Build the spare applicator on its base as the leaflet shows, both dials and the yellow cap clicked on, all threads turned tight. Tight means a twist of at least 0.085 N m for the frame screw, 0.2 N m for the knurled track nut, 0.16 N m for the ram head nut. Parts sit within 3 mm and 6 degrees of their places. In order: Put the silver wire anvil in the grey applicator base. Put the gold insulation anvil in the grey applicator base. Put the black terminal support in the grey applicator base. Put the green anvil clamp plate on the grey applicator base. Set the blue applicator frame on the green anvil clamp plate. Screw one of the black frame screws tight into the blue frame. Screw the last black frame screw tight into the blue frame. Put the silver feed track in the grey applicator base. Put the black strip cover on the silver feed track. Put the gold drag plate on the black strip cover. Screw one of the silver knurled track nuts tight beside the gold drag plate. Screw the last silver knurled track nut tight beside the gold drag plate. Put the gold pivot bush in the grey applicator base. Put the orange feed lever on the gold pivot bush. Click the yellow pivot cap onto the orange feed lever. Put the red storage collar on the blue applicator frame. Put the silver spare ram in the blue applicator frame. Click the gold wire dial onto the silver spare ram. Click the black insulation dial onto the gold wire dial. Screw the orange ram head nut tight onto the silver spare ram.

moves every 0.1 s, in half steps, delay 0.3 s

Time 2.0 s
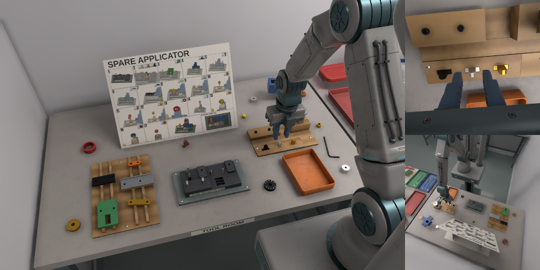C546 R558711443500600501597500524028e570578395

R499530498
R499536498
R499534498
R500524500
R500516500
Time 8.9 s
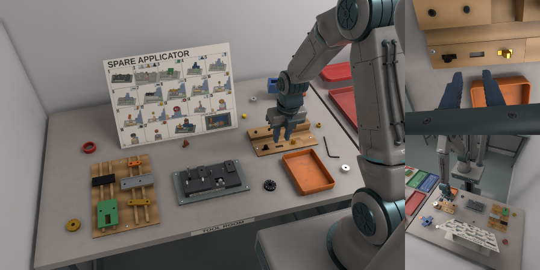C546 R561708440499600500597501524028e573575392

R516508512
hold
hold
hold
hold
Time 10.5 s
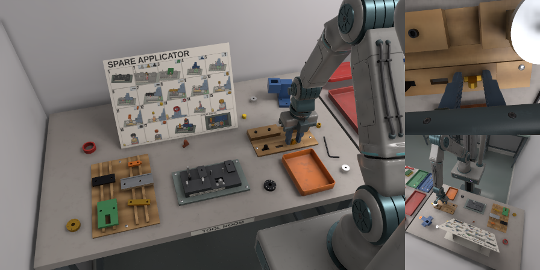C546 R570720445499600500597500523028e577584403

hold
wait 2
R500480500
R499456498
R494438497
R485434490
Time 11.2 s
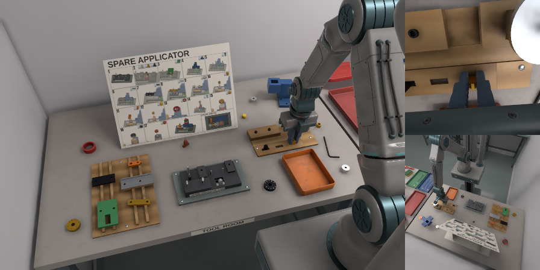C546 R570718445500600500597500523011e577583402

R464436477
R443440461
R423462449
R413484444
R410498443
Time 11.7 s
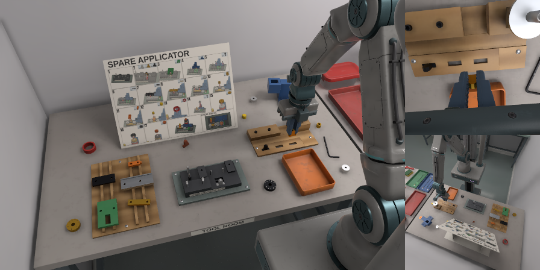C546 R563702441500600501597500523011e575573389

R409500441
R411500440
R409500441
R409500441
R409500441
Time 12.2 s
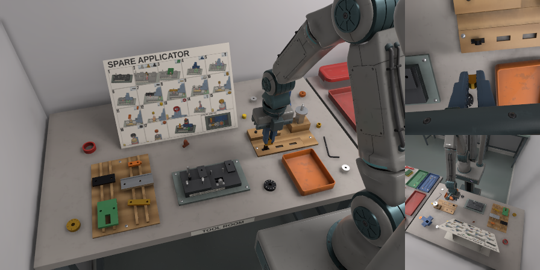C546 R537700424500600500597500523011e564569380

R410502443
R412508442
R419524447
R429540455
R453544469
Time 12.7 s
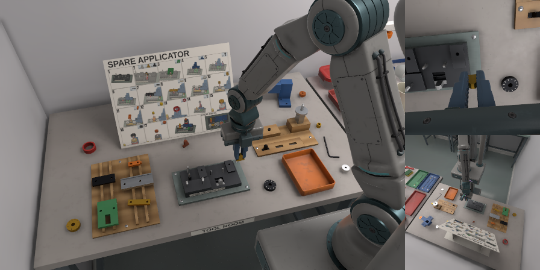C546 R514701409500600500597500523011e551570373

R474538483
R492528493
R497520499
R501510502
hold
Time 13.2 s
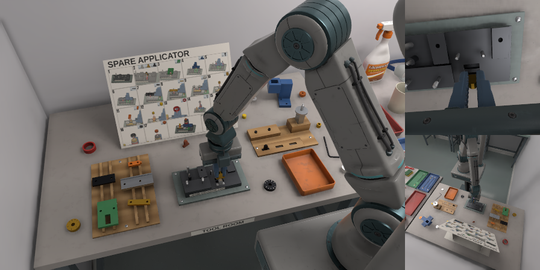C546 R505711403500600500597500523011e541576374

hold
R500500500
hold
R500502500
R502504499
R500508500
R500510500
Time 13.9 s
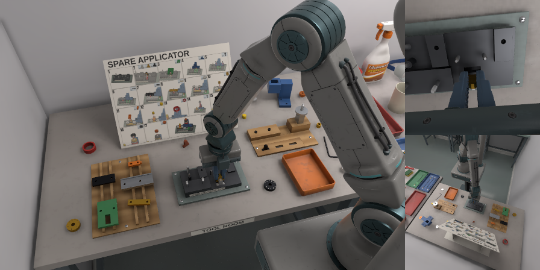C546 R505712403499600500597501523011e540577375

R500512500
R502514499
hold
R500504500
hold
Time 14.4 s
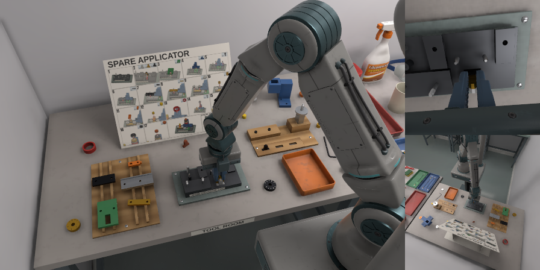C546 R505715403499600500597500523011e538579376

hold
R500502500500500500510
R500502500500500500508
hold
hold
R500488500
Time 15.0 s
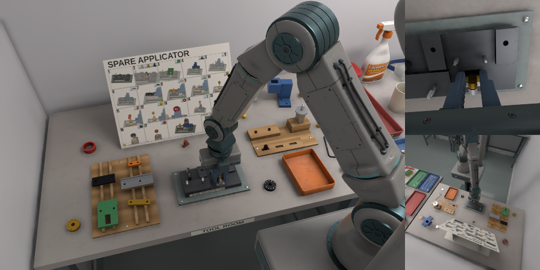C546 R505715403500600500597500523019e538579376

R500470500
R509452508500500500503
R527446524
R547456542500500500504
R565478557
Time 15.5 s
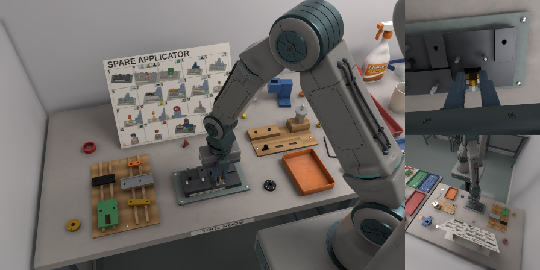C546 R506710403500600500597500523019e541576374

R574496566
R576506569
R576510569500500500503
R576510569
R576510569
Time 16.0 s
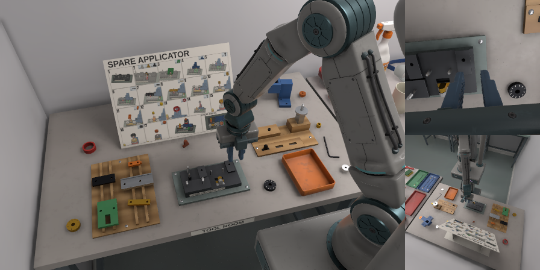C546 R522705418499600500597501523023e553573379

R575514568
R569518560
R554520547
R533516530502500499503
R514510513
